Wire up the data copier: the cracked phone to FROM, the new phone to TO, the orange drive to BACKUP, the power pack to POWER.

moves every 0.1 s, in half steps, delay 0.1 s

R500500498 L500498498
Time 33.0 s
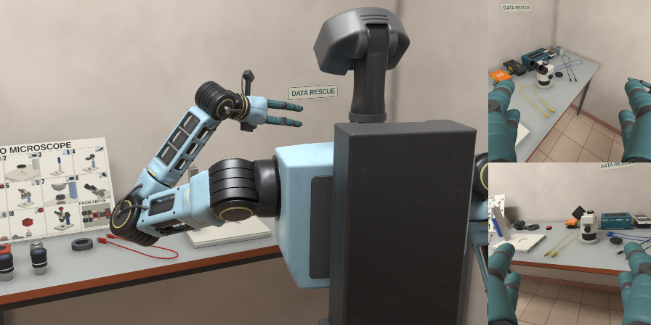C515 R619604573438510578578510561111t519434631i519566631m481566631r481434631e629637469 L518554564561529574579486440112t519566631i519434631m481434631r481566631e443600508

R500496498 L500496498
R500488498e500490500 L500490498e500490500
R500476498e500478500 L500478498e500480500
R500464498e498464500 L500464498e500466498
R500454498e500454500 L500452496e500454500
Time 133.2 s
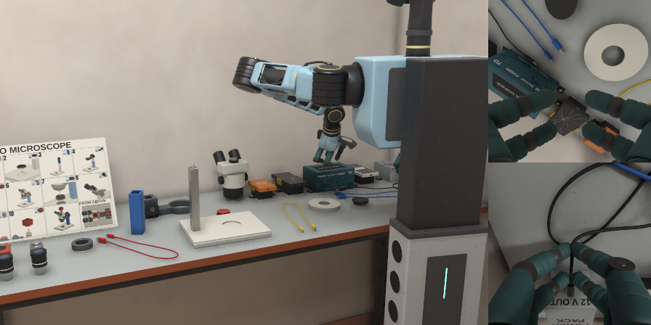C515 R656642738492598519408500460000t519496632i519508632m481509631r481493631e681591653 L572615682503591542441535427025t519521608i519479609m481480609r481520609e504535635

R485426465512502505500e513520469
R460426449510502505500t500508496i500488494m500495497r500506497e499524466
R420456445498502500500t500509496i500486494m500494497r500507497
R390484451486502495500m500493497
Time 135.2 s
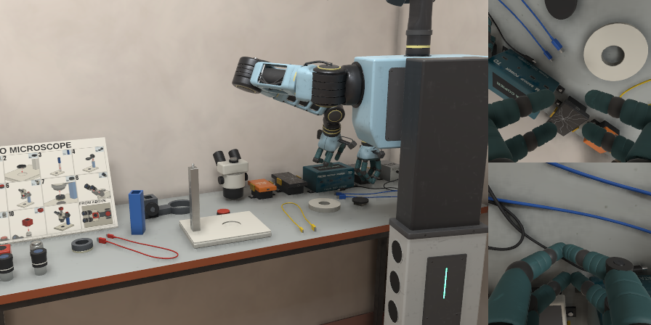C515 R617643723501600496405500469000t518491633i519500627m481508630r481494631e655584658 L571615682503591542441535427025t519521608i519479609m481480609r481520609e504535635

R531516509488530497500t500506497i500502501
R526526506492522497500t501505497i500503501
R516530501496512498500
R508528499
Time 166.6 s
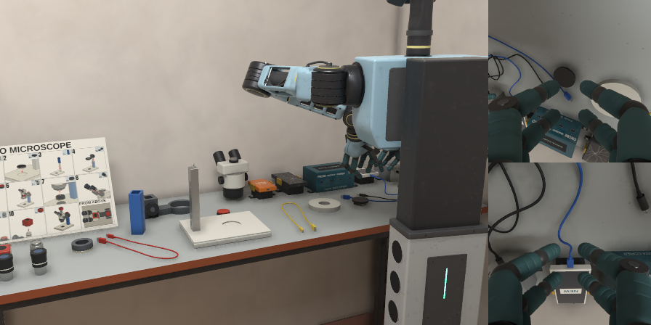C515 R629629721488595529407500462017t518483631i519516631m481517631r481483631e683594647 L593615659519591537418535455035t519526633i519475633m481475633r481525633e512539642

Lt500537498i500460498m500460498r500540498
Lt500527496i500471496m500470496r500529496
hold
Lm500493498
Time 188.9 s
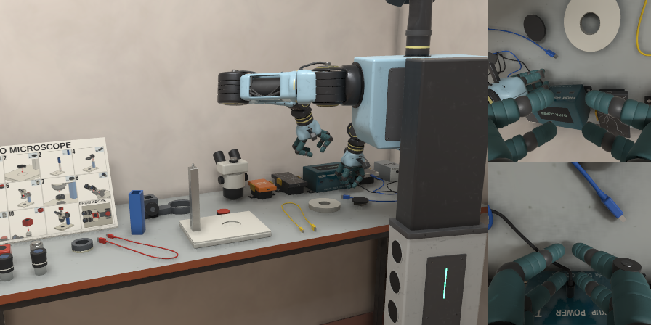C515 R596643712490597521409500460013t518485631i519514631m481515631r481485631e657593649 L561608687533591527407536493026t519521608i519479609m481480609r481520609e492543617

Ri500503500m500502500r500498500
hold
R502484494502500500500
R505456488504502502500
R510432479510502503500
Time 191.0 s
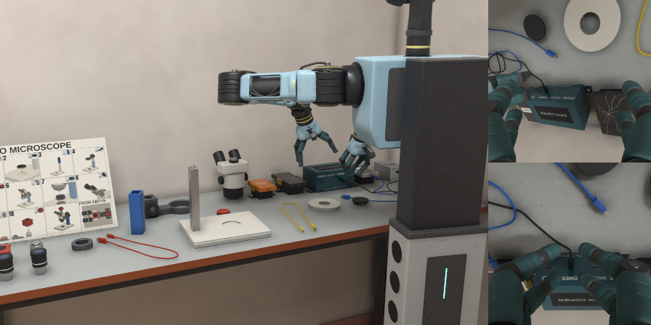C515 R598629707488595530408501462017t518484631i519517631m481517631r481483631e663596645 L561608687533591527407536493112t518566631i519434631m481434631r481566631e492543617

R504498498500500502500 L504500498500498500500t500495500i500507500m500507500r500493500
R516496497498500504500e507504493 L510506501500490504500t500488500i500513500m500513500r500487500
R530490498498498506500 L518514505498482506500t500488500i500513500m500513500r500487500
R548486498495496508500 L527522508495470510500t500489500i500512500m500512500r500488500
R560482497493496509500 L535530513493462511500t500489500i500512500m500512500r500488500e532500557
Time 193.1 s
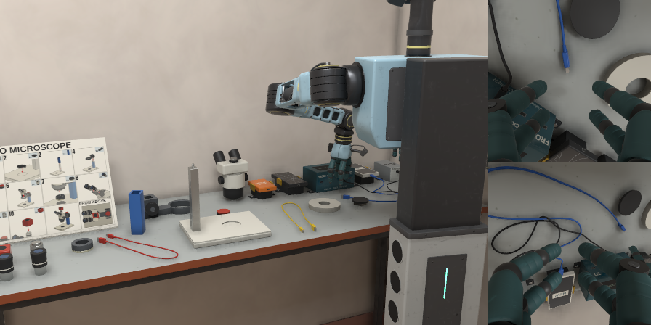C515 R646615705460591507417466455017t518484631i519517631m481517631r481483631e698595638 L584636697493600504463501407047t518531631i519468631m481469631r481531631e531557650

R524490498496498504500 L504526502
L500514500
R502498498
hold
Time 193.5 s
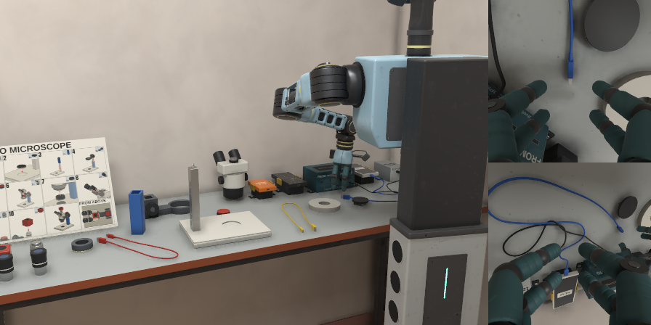C515 R649614705458591505418464455017t518484631i519517631m481517631r481483631e701593638 L585639698493600502468499405047t518531631i519468631m481469631r481531631e534559650

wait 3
L498498498
R496498496 L496498498
hold
L496498498
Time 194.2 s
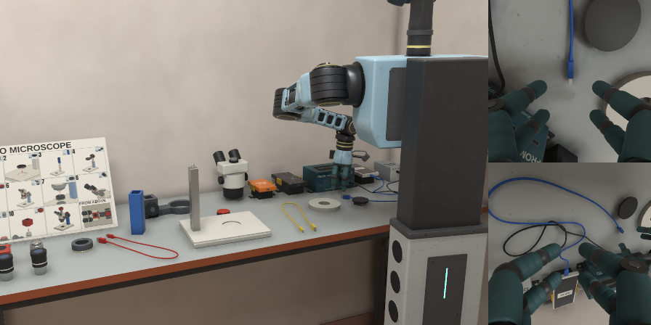C515 R649614705458591505418464455017t518484631i519517631m481517631r481483631e701593638 L585639698493600502468500405047t518531631i519468631m481469631r481531631e533559650

R498500498
hold
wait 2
L500508496t500495500i500505500m500505500r500495500
L504518496
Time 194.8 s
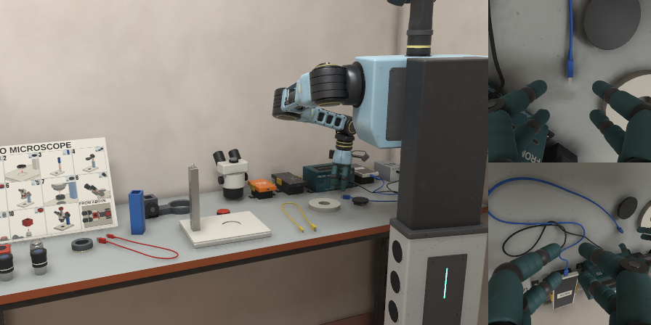C515 R648614705458591505418464455017t518484631i519517631m481517631r481483631e701593638 L584639698493600502468500405046t518531631i519469631m481470631r481531631e533559650

L504528494500502500500t500495500
L504530496t500495500i500505500m500505500r500495500
L502532496t500495500i500505500r500495500
L500530498t500495500i500505500m500505500r500495500
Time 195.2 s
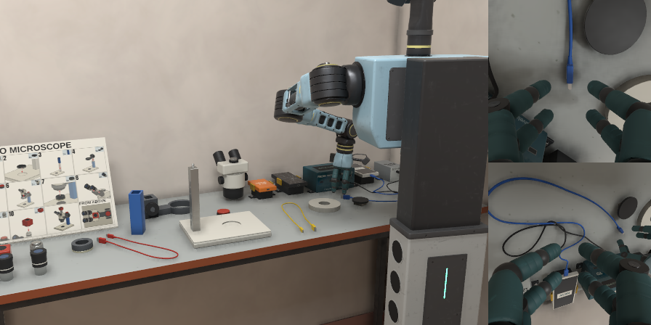C515 R648614705458591505418464455017t518484631i519517631m481517631r481483631e701593638 L585644698493600502467499406033t518524631i519475631m481476631r481525631e535562650

L500526498t500495500i500505500m500504500r500495500
L500520498t500495500i500505500m500504500r500495500
Lt500495500i500505500m500504500r500495500
L498504498t500495500i500505500m500504500r500495500
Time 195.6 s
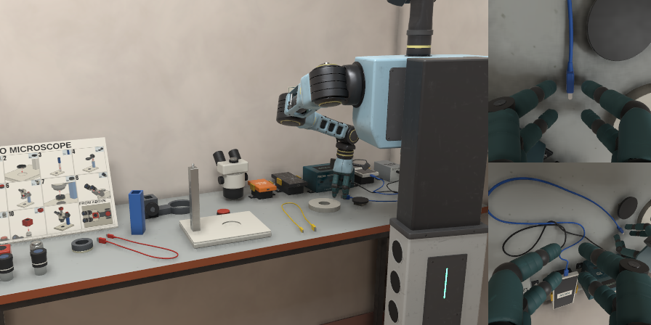C515 R648614705458591505418464455017t518484631i519517631m481517631r481483631e701593638 L586648698493600502467499406022t518518631i519480631m481480631r481520631e537564649

Lt500495500i500504500m500504500r500495500
Lt500495500i500504500m500504500r500495500
Lt500495500i500504500m500504500r500495500
Lt500495500i500504500m500504500r500495500
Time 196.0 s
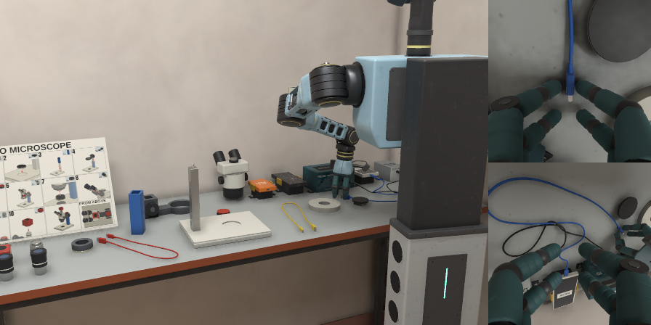C515 R648614705458591505418464455017t518484631i519517631m481517631r481483631e701593638 L585648698493600502467499406011t518512631i519485631m481484631r481514631e537564649

Lt500495500i500504500m500504500r500495500
Lt500495500i500504500m500504500r500495500
Lt500500499i500499500m500499500r500495500
Lt500501499r500495500
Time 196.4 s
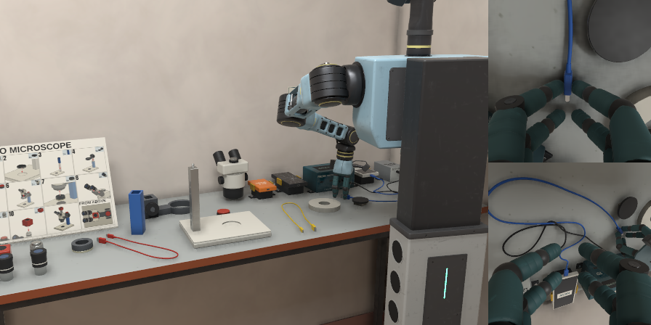C515 R648614705458591505418464455017t518484631i519517631m481517631r481483631e701593638 L585648697493600502467499406005t518508632i519487632m481489631r481508631e536564649

Lt500495498i500506498m500504499r500496498
Lt500488496i500516494m500514495r500489494
Lt500484493i500524489m500522490r500482489
Lt500484492i500525487m500521489r500482489
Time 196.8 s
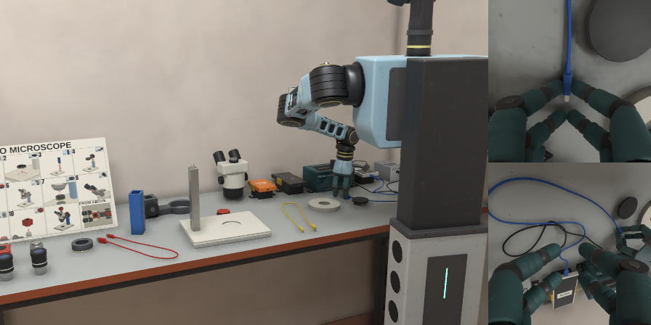C515 R648614705458591505418464455017t518484631i519517631m481517631r481483631e701593638 L585648698493600502467499406002t518506631i519488631m481492630r481503629e537564649

Li500525487
hold
Rt500491500i500508500m500508500r500491500 L500488498502502498500
L502468496504504498500e486478505
Ri500507500m500507500 L508452497510512495500
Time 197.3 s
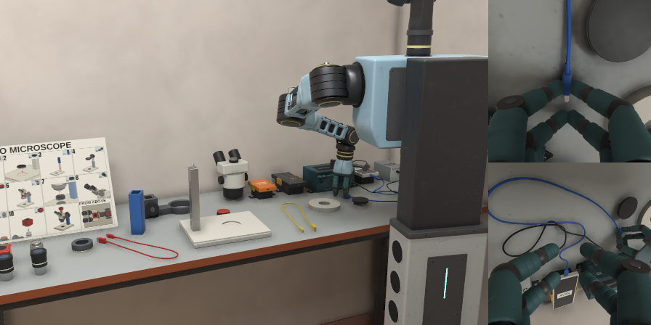C515 R648614705458591505418464455031t518476631i519523631m481523631r481476631e701593638 L586646698494600503466501406002t518506631i519488631m481493630r481503629e536563649

L514448495519520491500
R495498492500500502500 L522454496527528488500
R489500481495500508500 L531462494531532484500
R482502468493500513500 L539468495532534482500
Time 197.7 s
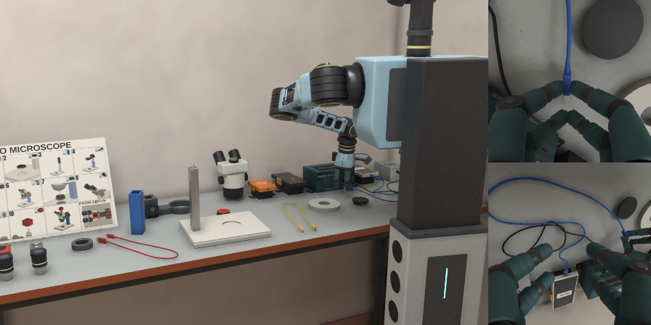C515 R648614704457590504418463456034t518475631i519525631m481525631r481474631e701594637 L589639698500599516454514412002t518506631i519488631m481493630r481503629e529558649

R475504456489500517500 L543474493530534480500
R470504447488500521500 L547476494530534480500
R469506441486500523500 L547478494528534478500
R469506441486500523500 L545480494528532476500
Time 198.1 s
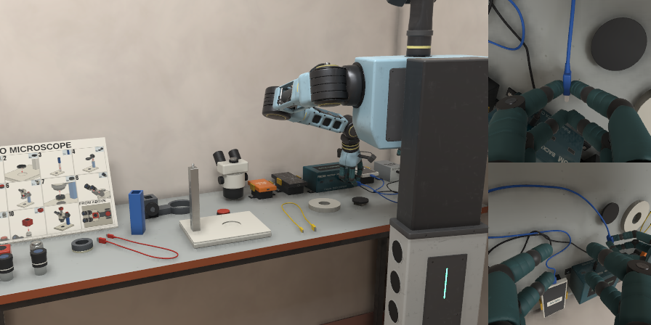C515 R643615697447585499423452458034t518475631i519525631m481525631r481474631e700596632 L597635697515594531441534426002t518506631i519488631m481493630r481503629e524558647

R469506441486500523500 L545480496526534474500
R464510445486498525500 L545480496526534474500
R462516451486498525500 L545478496524534472500
R457526458486498523500 L545478496524534472500e481504486
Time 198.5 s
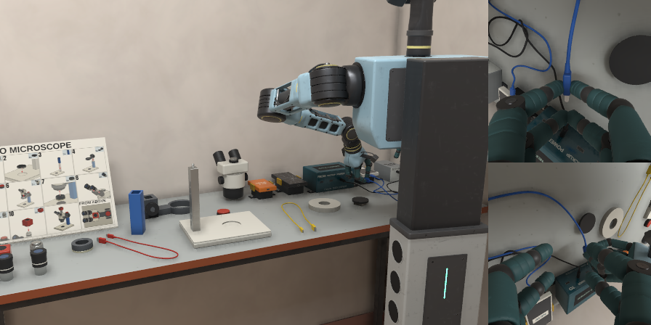C515 R637617687435575491432437463034t518475631i519525631m481525631r481474631e699600624 L606631697537584540435554447002t518506631i519488631m481493630r481503629e521559644

R454536470488500519500 L545480496523534470500
R455538480491500515500 L538482497518530471500
R461536487 L530486496514524477500
R473524492 L520488498509516483500
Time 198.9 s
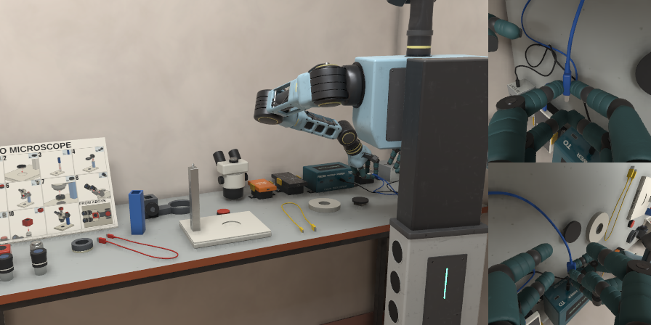C515 R630622684429570488437430466034t518475631i519525631m481525631r481474631e695602621 L612629697554574540436567462002t518506631i519488631m481493630r481503629e518560642

R484514495 L512492499
hold
hold
hold
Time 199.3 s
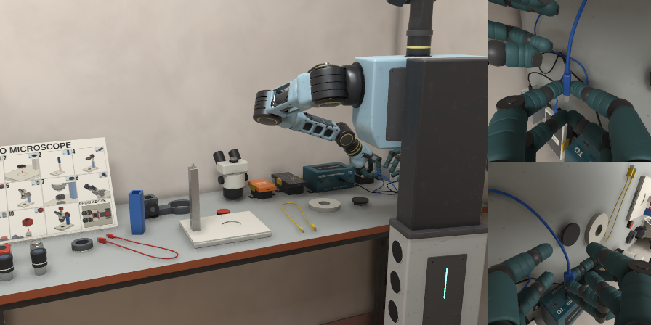C515 R628624683429569488437430466034t518475631i519525631m481525631r481474631e694602620 L613628697559571540438571466002t518506631i519488631m481493630r481503629e518560642

R500498498
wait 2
R492508499500500504500t500505500i500494500m500495500r500505500
R484516501499502508500
R476524504499502510500t500505500i500494500m500495500r500505500
R472524504501502510500t500505500i500494500m500495500r500505500
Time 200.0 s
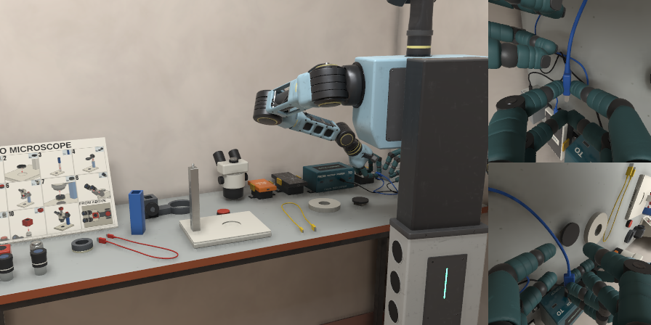C515 R626627684426566488440427467023t518480631i519520631m481521631r481479631e693603620 L613628697559571540438571466002t518506631i519488631m481493630r481503629e518560642

R476520504t500505500i500494500m500495500r500505500e476506498
R480514502t500505500i500494500m500495500r500505500
Rt500505500i500494500m500495500r500505500
R494502500t500505500i500494500m500495500r500505500
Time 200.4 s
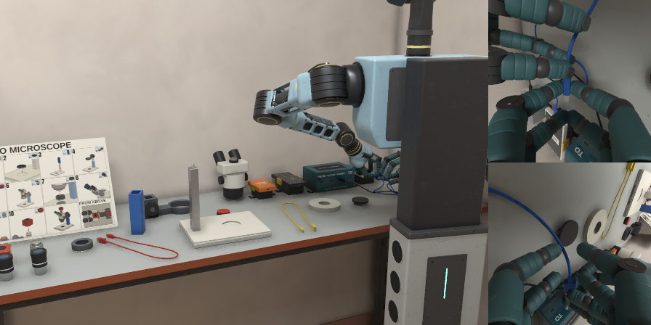C515 R623629685425565488441426467012t518485631i519514631m481516631r481484631e690604619 L613628697559571540438571466002t518506631i519488631m481493630r481503629e518560642

Rt500505500i500494500m500495500r500505500
Rt500505500i500494500m500495500r500505500
Rt500505500i500494500m500495500r500505500
Rt500505500i500494500m500495500r500506500
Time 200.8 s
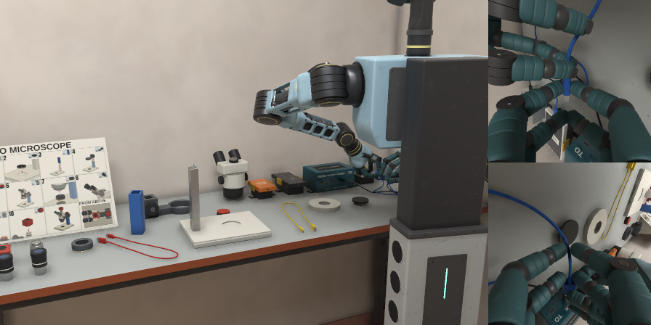C515 R623629685425565488441426467000t518491632i519507632m481510631r481489632e689604619 L613628697559571540438571466002t518506631i519488631m481493630r481503629e518560642

Rt500506500i500494500m500495500r500500499
Rt500507499i500493499m500499500r500499499
hold
Rt500507496i500489495m500492497r500509497
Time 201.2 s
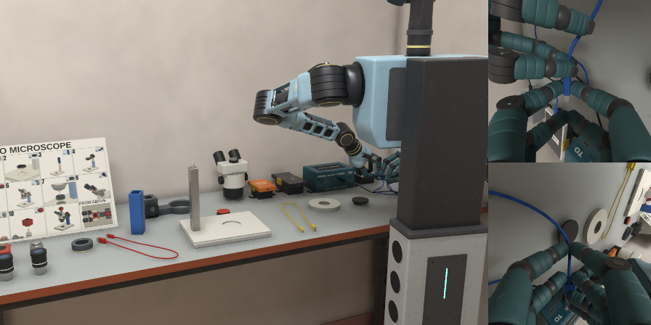C515 R623629685425565488441426467000t518492633i519507634m481509632r481489631e689604619 L613628697559571540438571466002t518506631i519488631m481493630r481503629e518560642

Rt500511494i500484492m500487494r500515495
Rt500509495i500486493m500489495r500512496
Rt500509496i500489494m500491496r500509497
hold
Ri500489495 Lt500492496i500513494m500510495r500491495
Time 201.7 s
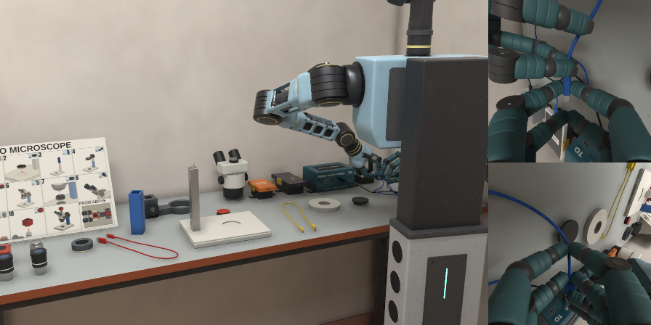C515 R623629685425565488441426467000t518492632i519507633m481508632r481491631e689604619 L613628697559571540438571466002t518506631i519488631m481493630r481503629e518560642

Lt501500500i500500499m500501500r500501500
Lt500502500i500498500m500498500r500502500
Lt500504500i500496500m500496500r500504500
Lt500512500i500491500m500490500r500510500
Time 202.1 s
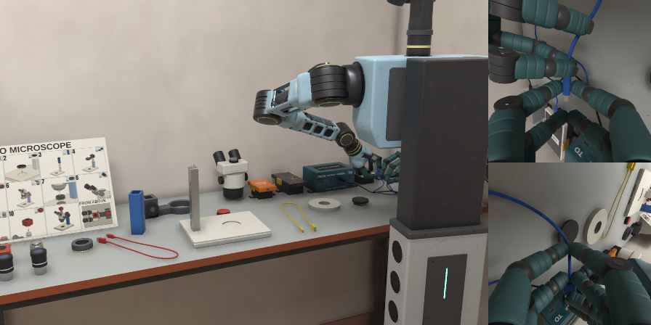C515 R623629685425565488441426467000t518492632i519507633m481508632r481491631e689604619 L613628697559571540438571466008t519509631i519485631m481490630r481506629e518560642

Lt500512500i500491500m500492501r500511501
Lt500507500i500497500m500494501r500510501
Li500501500m500497501r500506501
L494494496
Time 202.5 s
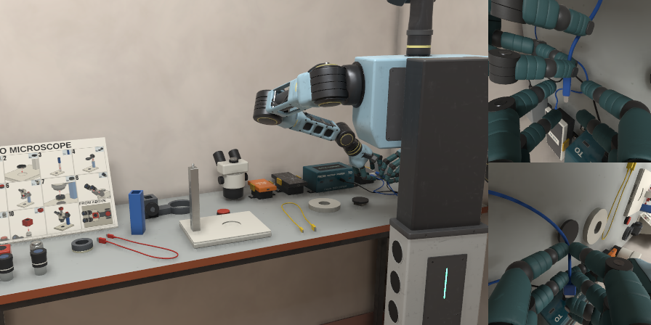C515 R623629685425565488441426467000t518492632i519507633m481508632r481491631e689604619 L613628697559571540438571466024t519519631i519479631m481483631r481517630e518560642

L487486493i500502500
L471472486500500504500m500499500
L458460475499500508500
L449458462497496516500r500501500
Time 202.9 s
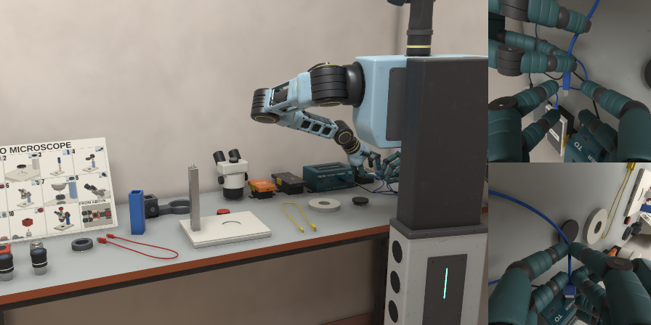C515 R623629685425565488441426467000t518492632i519507633m481508632r481491631e689604619 L609623695557572540436569466022t519519631i519481631m481481631r481518631e515557641

L450462450496494526500
R496500502502502496500 L455470442493492534500
R491502511505502488500 L459474438493492538500
R484504521510504479500 L461478439493492540500
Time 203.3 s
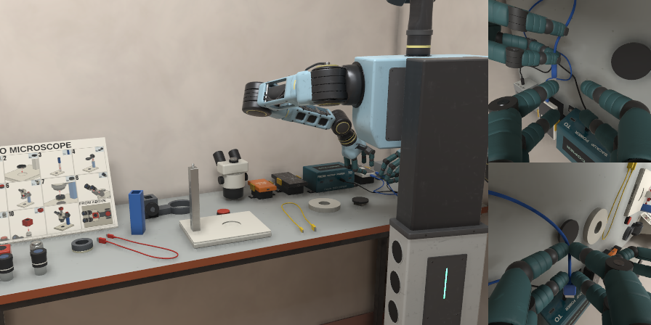C515 R622629685426566489440428466000t518492632i519507633m481508632r481491631e689604620 L602619687544581540428558462022t519519631i519481631m481481631r481519631e510552638

R475504532514504471500 L459478438493492542500e505462512
R471506538519504465500 L463480443495492538500e509462515
R469506542519504461500 L468484451495494532500e509472513
R469508542519506459500 L479488464496496524500e509484511
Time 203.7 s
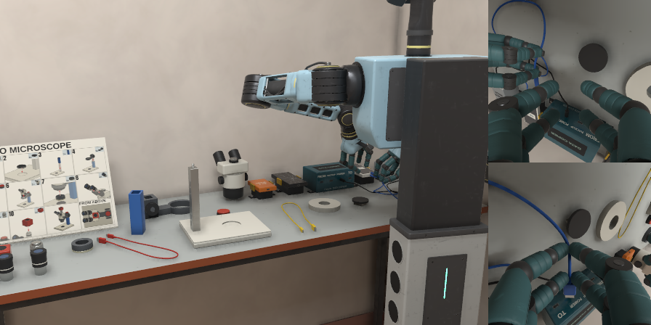C515 R618631692441581498426445462000t518492632i519507633m481508632r481491631e687603627 L594616677523589539419540456022t519519631i519481631m481481631r481519631e510546640

R468508544519506459500i500488494 L488494479e505492506
R468508544519506459500i500488495 Le504496504
R468506544517506461500
R467508541517506459500
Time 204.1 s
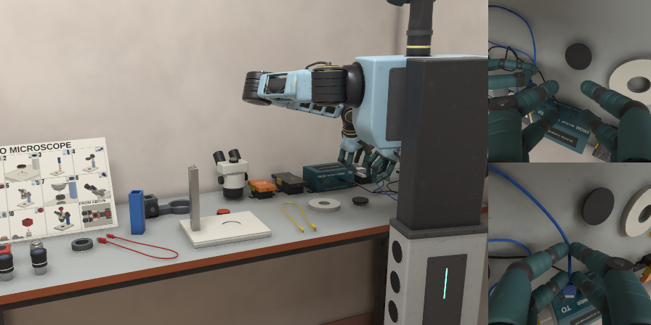C515 R613633699459591507416465460000t518492632i519507633m481508632r481492631e681601636 L593615676519591538418536456022t519519631i519481631m481481631r481519631e511545640

R467510539517506459500
R469516538517506459500
R475526532517506459500
R482534527515506467500t500510496i500487494m500490496r500510496
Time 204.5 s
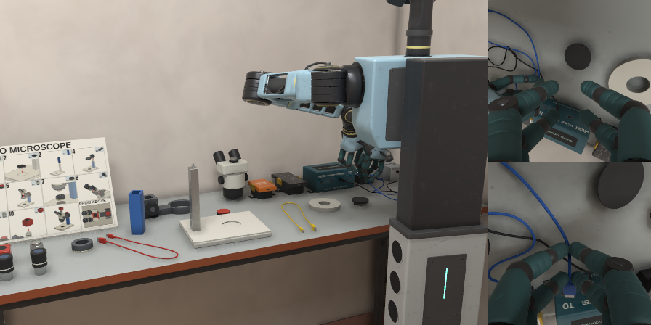C515 R609636706481597516409489461000t518492632i519507633m481508632r481492631e672598644 L593615676519591538418536456022t519519631i519481631m481481631r481519631e511545640

R486540521510504477500i500485494m500488495r500511496
R493536513t500511495i500484493m500487494r500513495
Ri500485494m500488495r500511496
Rt500510496i500487494m500489495r500509496
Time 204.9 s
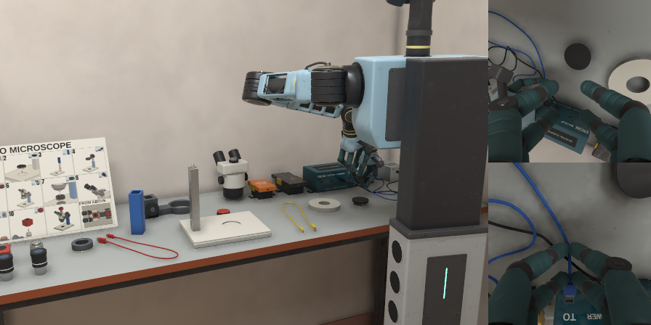C515 R607642709492598520407500462000t518492632i519506633m481509632r481492631e668596646 L593615676519591538418536456022t519519631i519481631m481481631r481519631e511545640

Rt500509497i500489495m500491496r500508497
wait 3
Rt500508496
L504500498
hold
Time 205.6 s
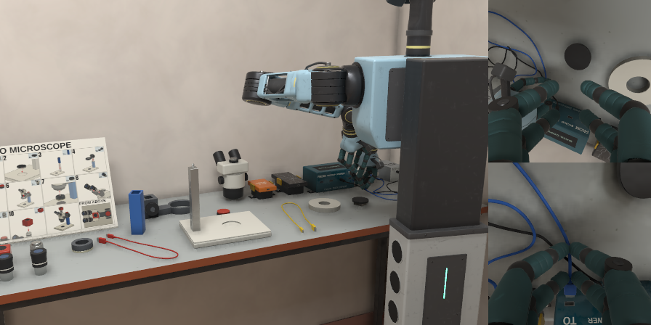C515 R607642709491597521408500462000t518492633i519507633m481509632r481492631e668597646 L593615676519591538418536456022t519519631i519481631m481481631r481519631e511545640

R502498500
hold
Ri500488495
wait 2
R500500504500500498500
R497500510500498496500
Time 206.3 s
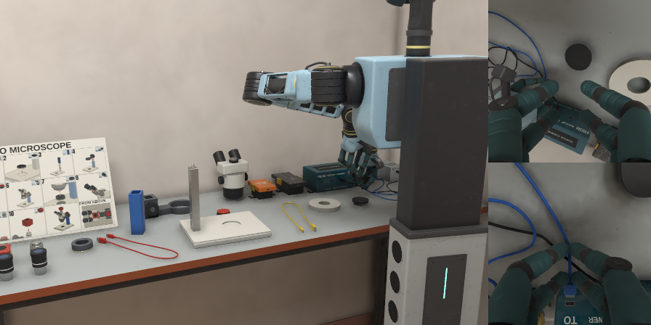C515 R608642709491597521408500462000t518492632i519506633m481509632r481492631e668596646 L594615676519591538418536456022t519519631i519481631m481481631r481519631e511546641

R495500514500498494500
R493498515502498494500
hold
hold
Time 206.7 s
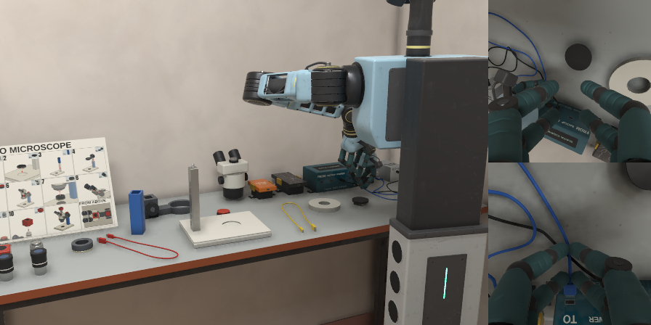C515 R607642712494598521408503461000t518492632i519506633m481509632r481492631e666595648 L594615676519591538418536456022t519519631i519481631m481481631r481519631e511546641

R500498500500500500500
hold
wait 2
R500498500
R500498504498500500500
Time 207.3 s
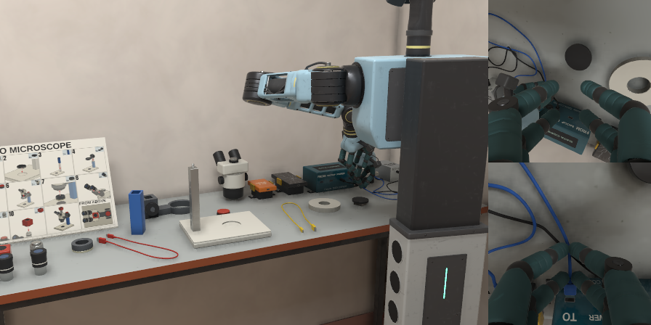C515 R606642712494598521408503461000t518492632i519506633m481509632r481492631e665595649 L594615676519591538418536456022t519519631i519481631m481481631r481519631e511546641

R497498508
R497498508498502500500
R497500508
R497500508
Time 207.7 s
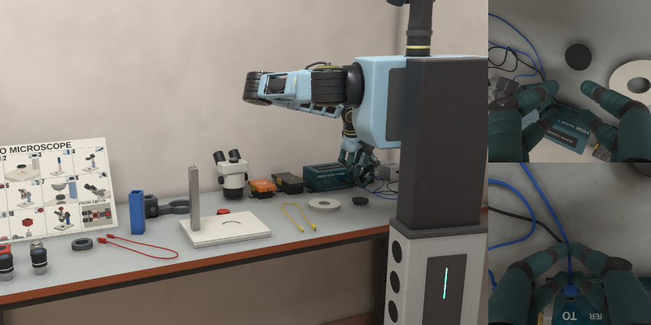C515 R606642714495598520408503462000t518492632i519506633m481509632r481492631e664594650 L594615676519591538418536456022t519519631i519481631m481481631r481519631e511546641

R497500510
R497500510
R495498512
R495498512t500509496i500487494m500490496r500509496
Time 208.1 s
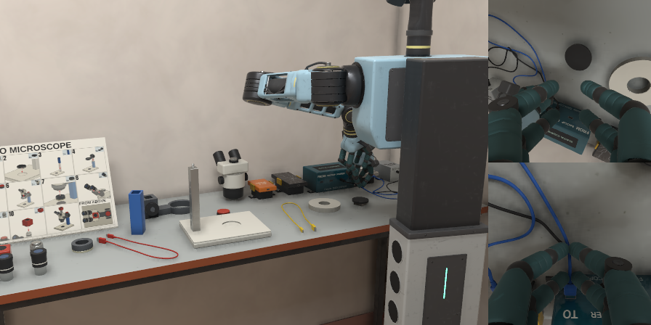C515 R605642715495598520408503462000t518492632i519506633m481509632r481492631e663593651 L594615675519591538418536456022t519519631i519481631m481481631r481519631e511546641

R493498513t500510496i500486494m500488495r500510496
R493498515t500511495i500484493m500487494r500512495
Rt500512495i500483492m500485494r500513494
Rt500513494i500482491m500484493r500515493
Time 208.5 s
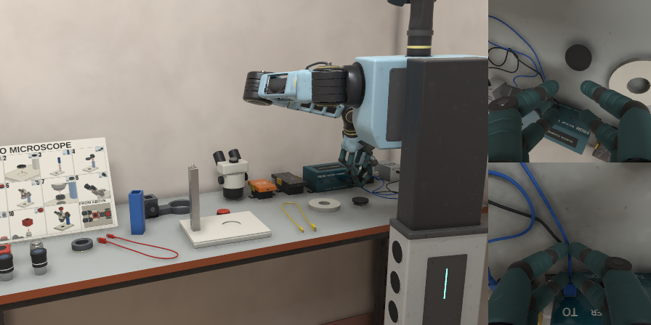C515 R605642717495598519408503462000t518492633i519506633m481509632r481492631e661591652 L594615675519591538418536456022t519519631i519481631m481481631r481519631e511546641

Rt500514493i500480489m500483491r500516492
hold
Ri500480490
Rm500483492
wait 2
R500498502
R500498498
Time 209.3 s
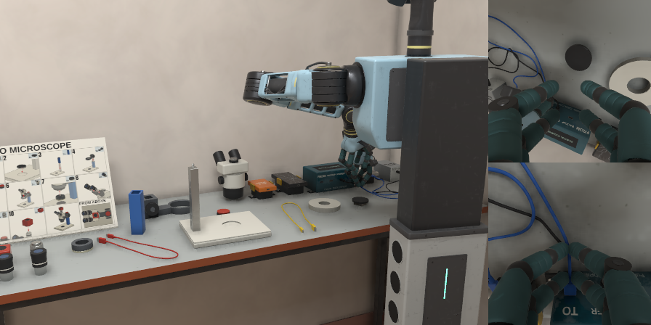C515 R605642717495598520408503462000t518492632i519506633m481509632r481492631e661591652 L594615675519591538418536456022t519519631i519481631m481481631r481519631e511546641

R502498496
R502500494
hold
hold
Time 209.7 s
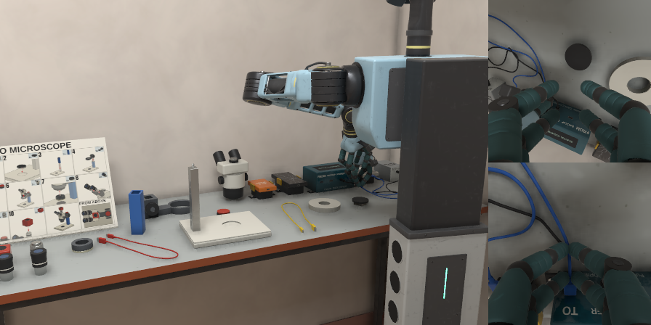C515 R605642716495598520408503462000t518492632i519506633m481509632r481492631e662592651 L593615676519591538418536456022t519519631i519481631m481481631r481519631e511546641

Rt500511495i500485493m500487494r500511495
Rt500509497i500489495m500491497r500508497
Rt500510496i500487494m500489495r500509496
Ri500485493m500488494r500511495
Rt500511495i500484492m500486494r500513494
